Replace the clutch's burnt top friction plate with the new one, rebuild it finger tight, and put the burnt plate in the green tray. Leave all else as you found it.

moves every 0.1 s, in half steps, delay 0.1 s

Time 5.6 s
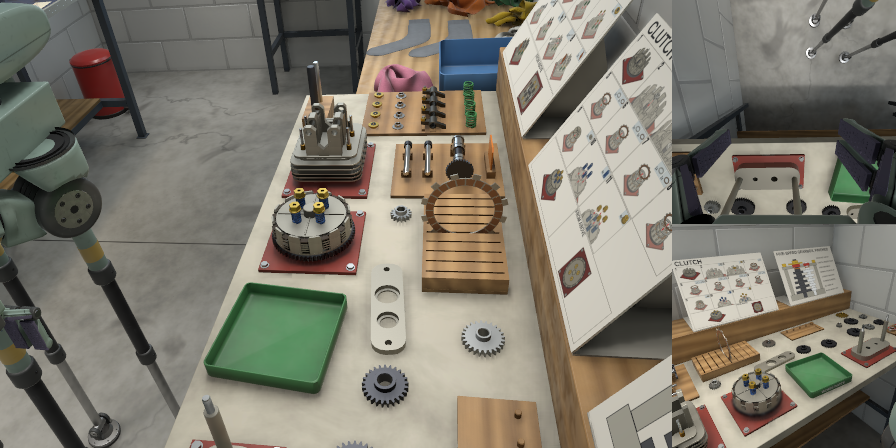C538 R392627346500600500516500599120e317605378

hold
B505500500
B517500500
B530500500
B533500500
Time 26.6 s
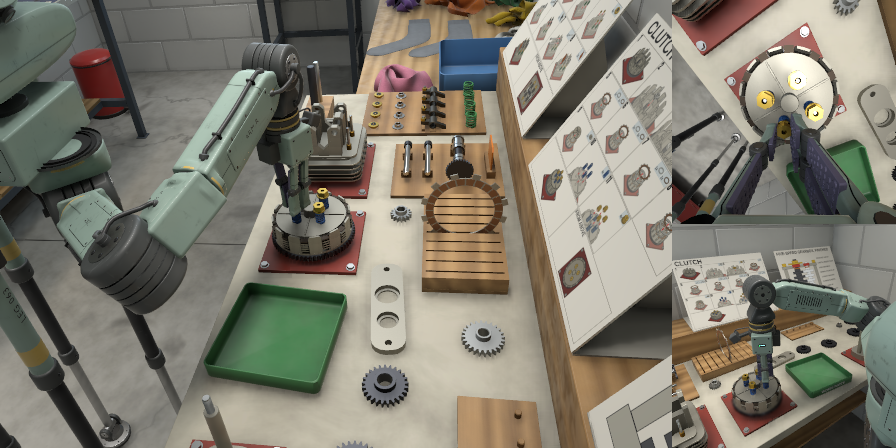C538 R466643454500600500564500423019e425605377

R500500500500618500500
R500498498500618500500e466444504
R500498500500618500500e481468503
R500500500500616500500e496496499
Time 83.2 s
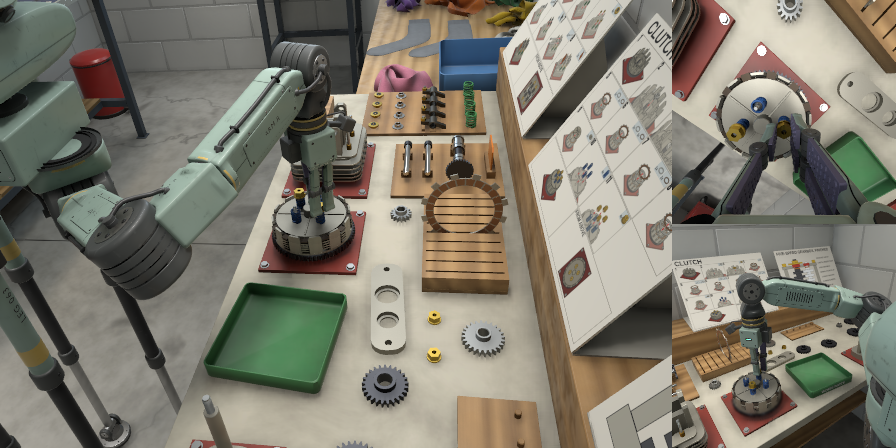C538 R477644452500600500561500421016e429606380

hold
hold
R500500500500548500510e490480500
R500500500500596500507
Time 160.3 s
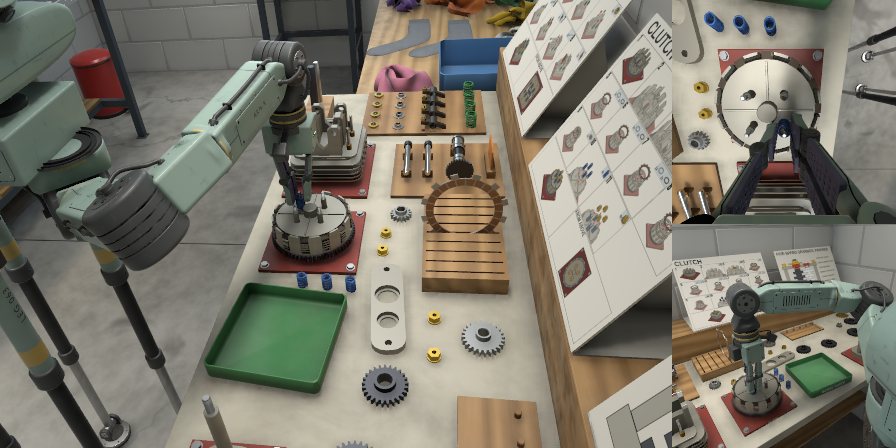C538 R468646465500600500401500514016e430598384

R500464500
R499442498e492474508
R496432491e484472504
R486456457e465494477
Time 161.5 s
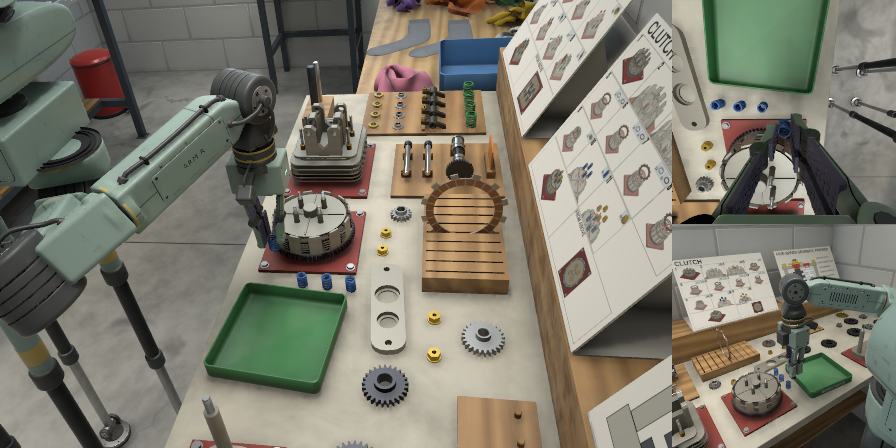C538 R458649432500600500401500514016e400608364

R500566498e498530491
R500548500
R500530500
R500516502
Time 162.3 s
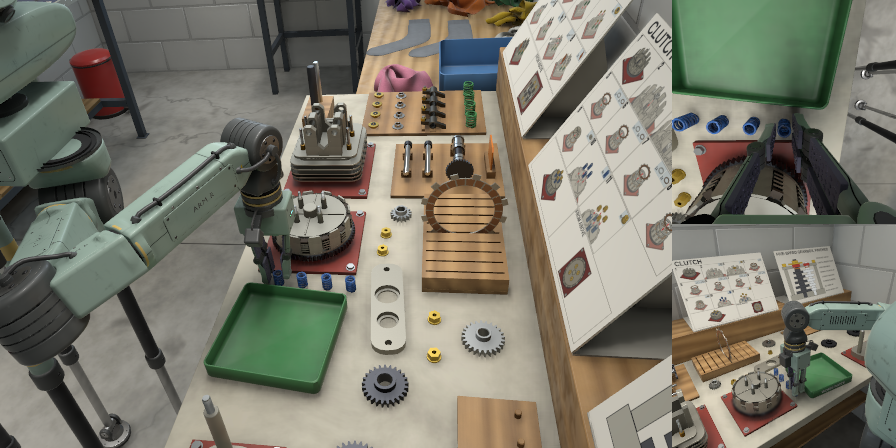C538 R458663431500600500401500514025e400613363

hold
hold
R500482500
R500462500
R501442502e499470506
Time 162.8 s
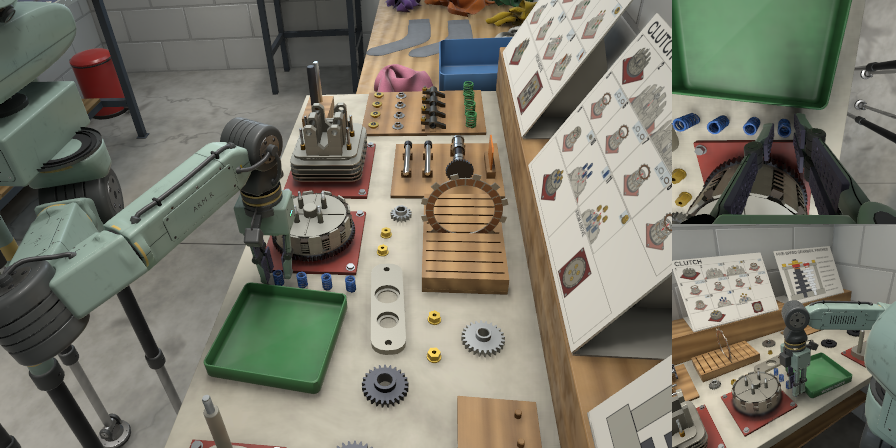C538 R458662431500600500401500514025e400613363

R504430507500506500500e505456514
R518428533500528500500e526438527
R532436562500550500503e549424543
R544446581500566500500e568428556
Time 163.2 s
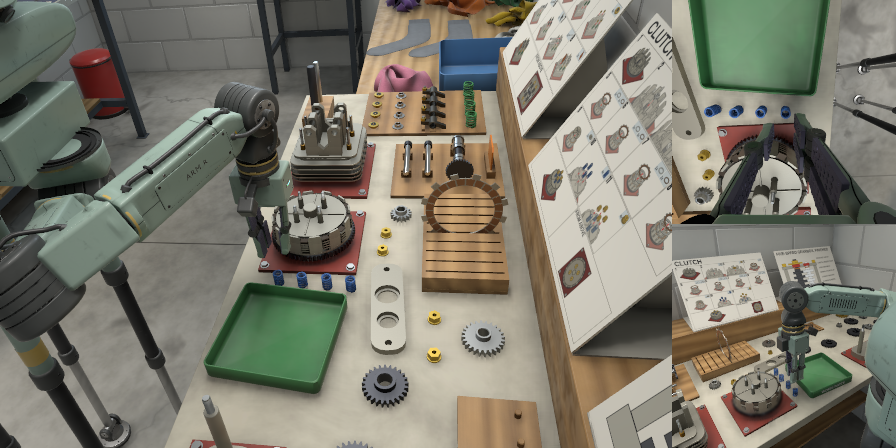C538 R461646436500600500404500528025e405599369

R549456586500572500500e582452560
R548466588500574500500e590478560
R542478579500564500500e582496551
R526504546500540498500e555520526
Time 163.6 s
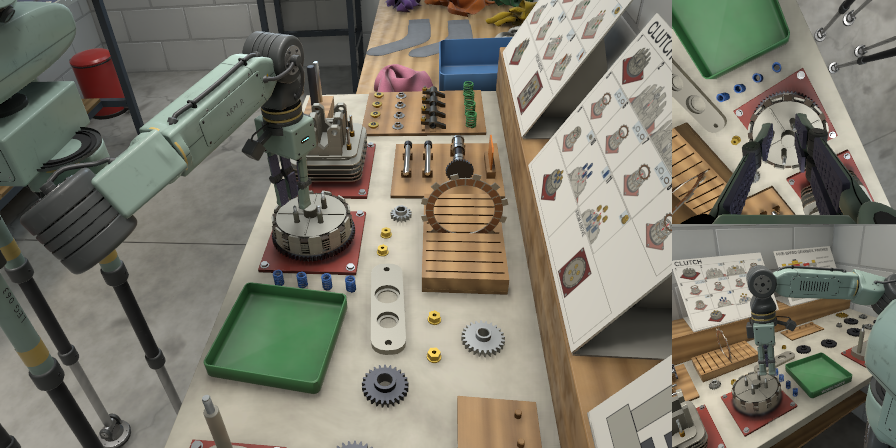C538 R469638452500600500427500568028e419592379

R510524519e528528503
R501522502
R500508498
R498502500502500500500
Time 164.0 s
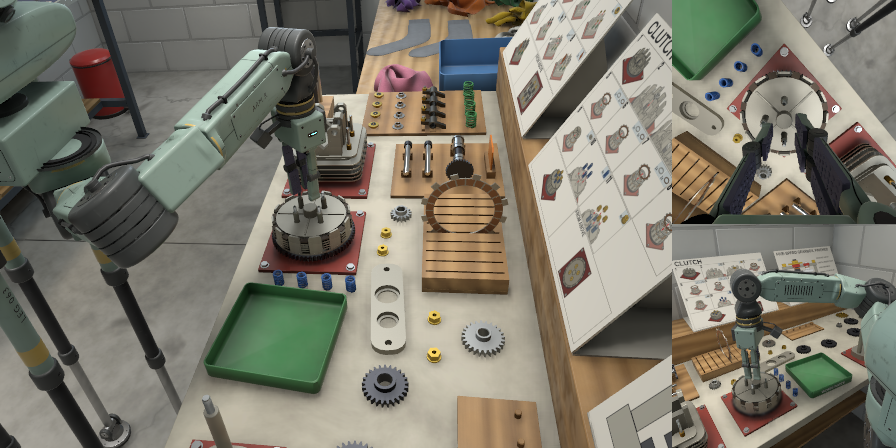C538 R473640459500600500440500580028e427596382

hold
hold
R500508498
R500518498
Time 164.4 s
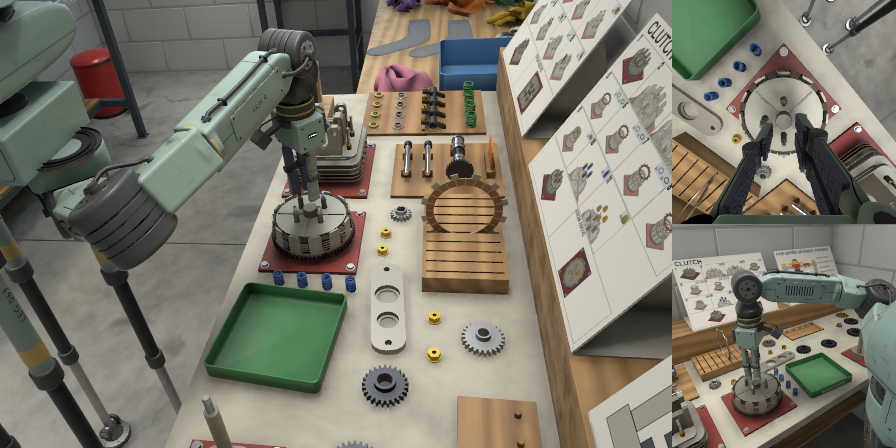C538 R473640458500600500440500580028e427596382

R500522498
R500522500
R500520500
R500520500
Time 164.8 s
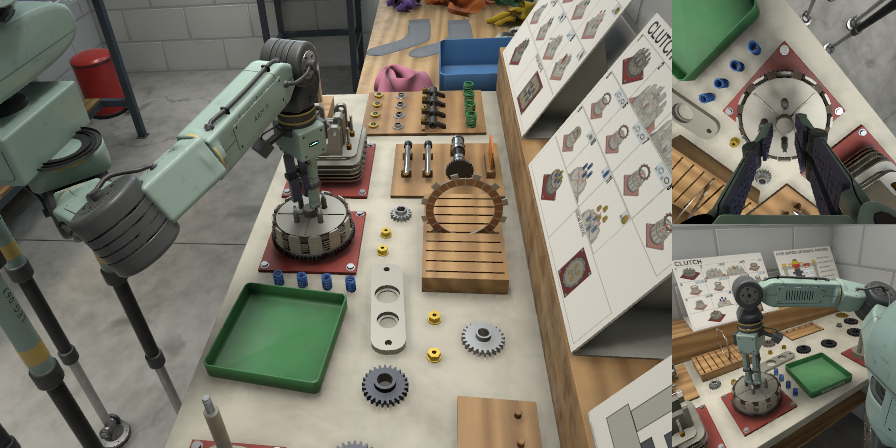C538 R473645458500600500440500580028e427599381

R500520500
R500518500
R500512500
hold
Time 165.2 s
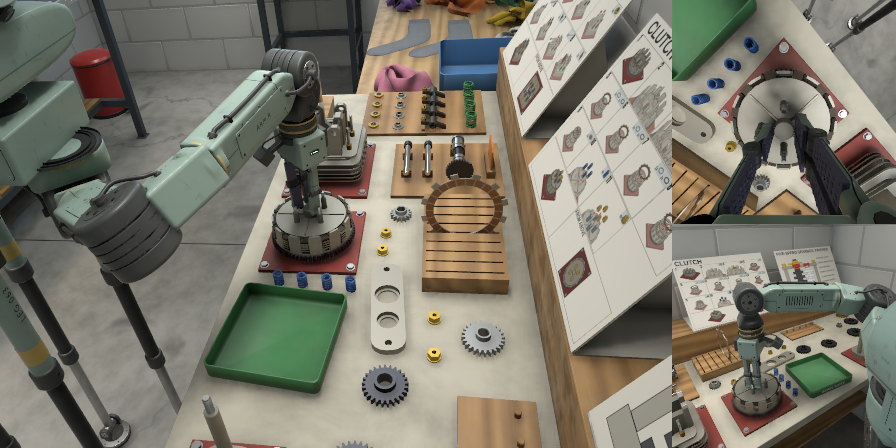C538 R472648458500600500440500580027e428600381

hold
R502502499500500500473
hold
hold
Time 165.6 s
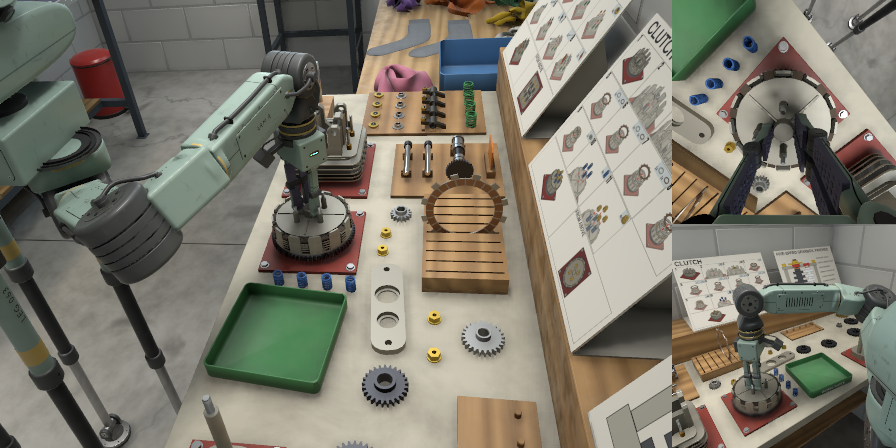C538 R472649459500600500440500580027e428600381

hold
hold
hold
hold
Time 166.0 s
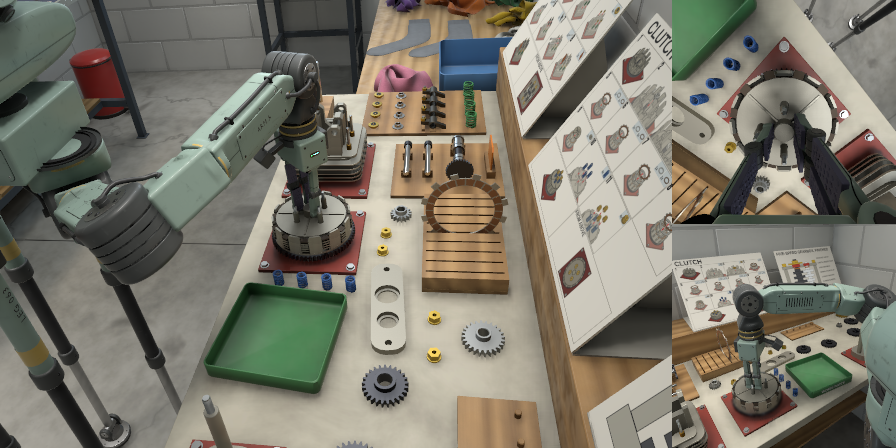C538 R473649458500600500440500580024e428600381

hold
R500484498
R500464498e494478507
R500438500e493466513
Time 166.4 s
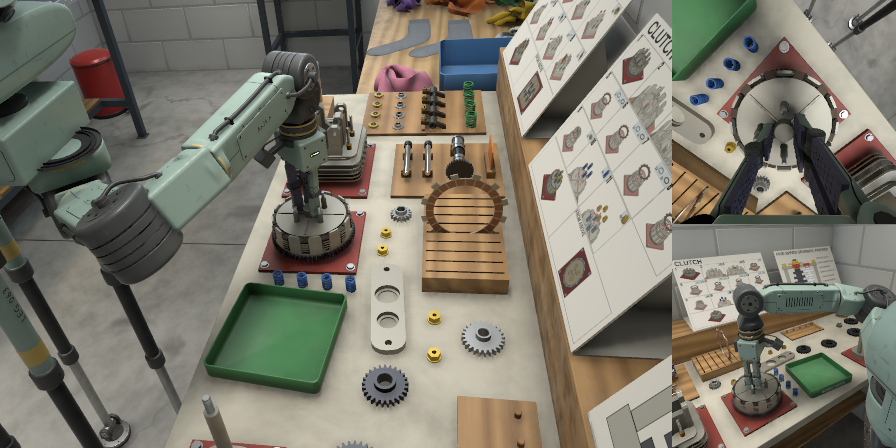C538 R473648458500600500440500580024e428600381

R507426498e494466515
R532428485
R561442470
R584456459
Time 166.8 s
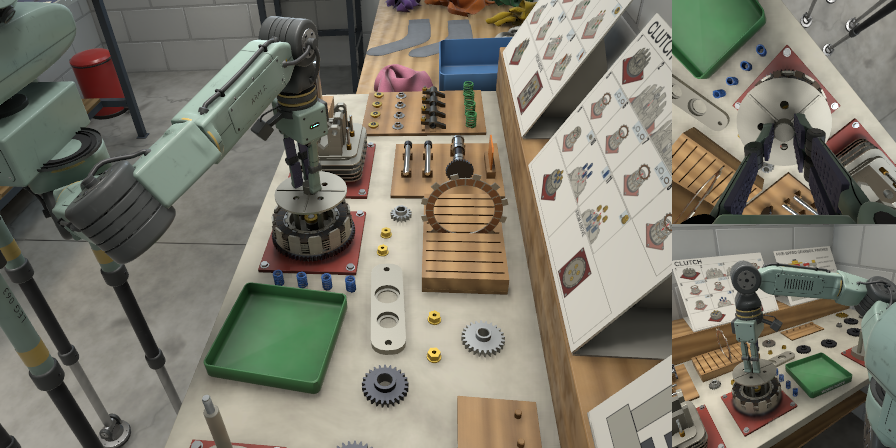C538 R476634457500600500440500580024e427594383

R595468456e527494525
R603472451e530494530
R603476451e535498533
R601482451e540502539
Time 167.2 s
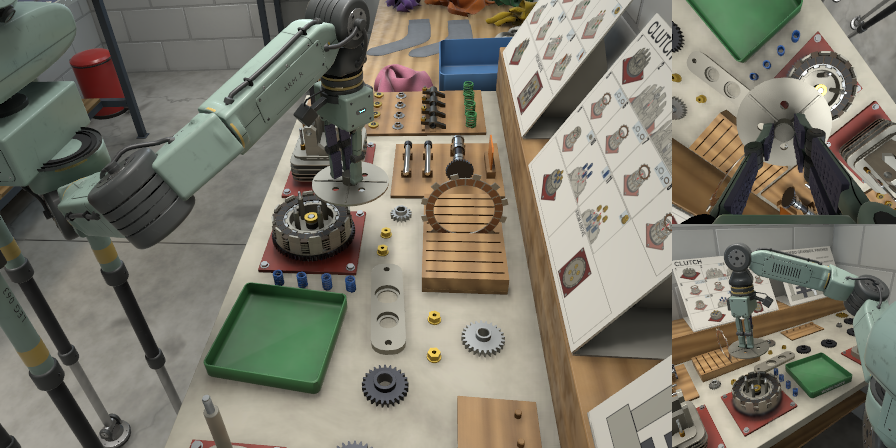C538 R495626448499600501440499580024e433593389

R605488450e542502546
R607494450e547504553
R607498452e552506564
R600502453e552510573
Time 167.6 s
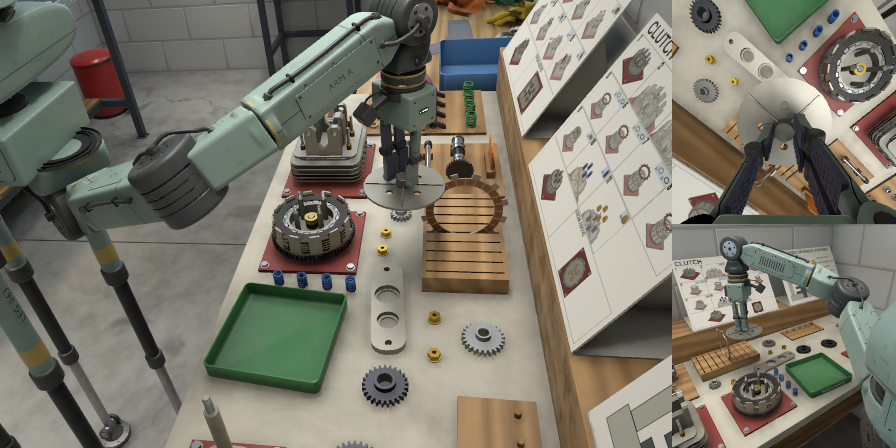C538 R517623437499600501440498580024e442594399

R595506456e553512585
R570530468e539520557
R539564483e517530506
R517586490
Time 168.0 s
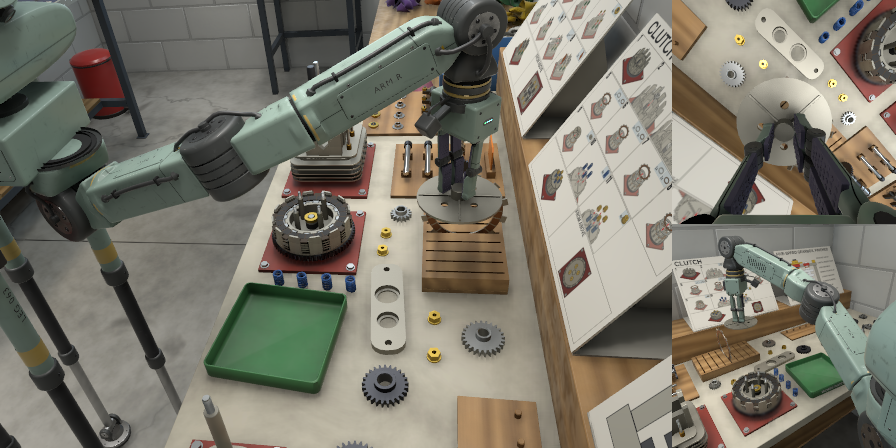C538 R536625429499600501440498580024e453597414

R505592495
R500590500
R500588502e494542466
R500570500e496530476
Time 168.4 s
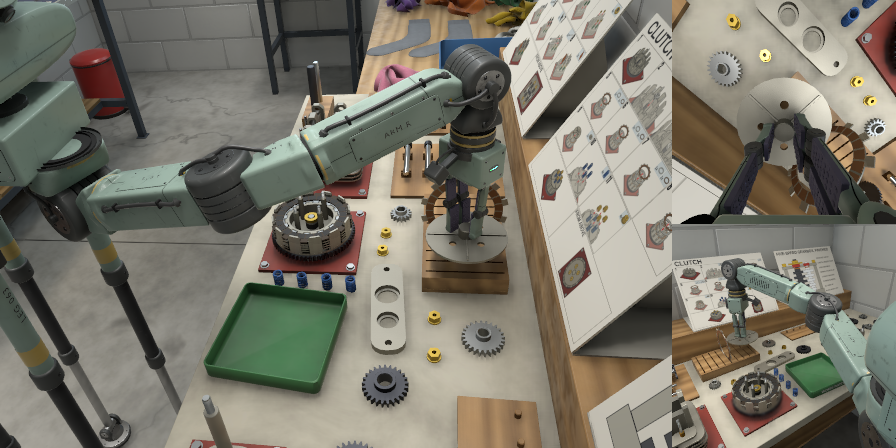C538 R538644427500600500440500580024e453606406

R500550500e498522485
R500526502
R500510500500500500510
hold
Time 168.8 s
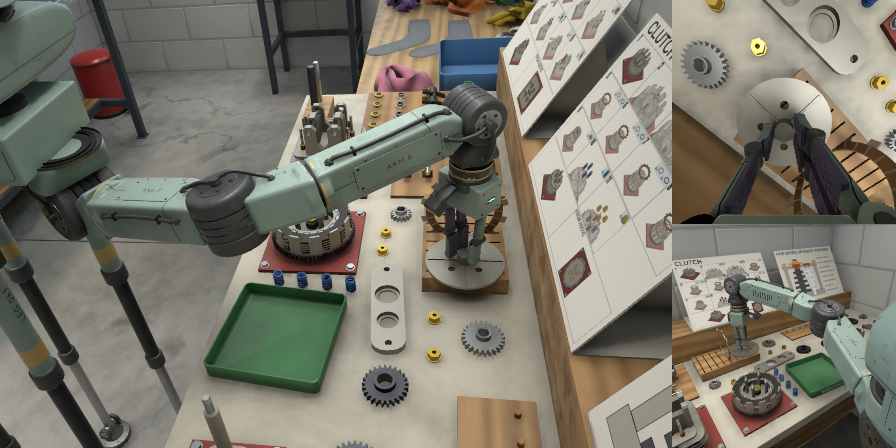C538 R538656427500600500440500580024e452611403

R500500500
hold
hold
hold
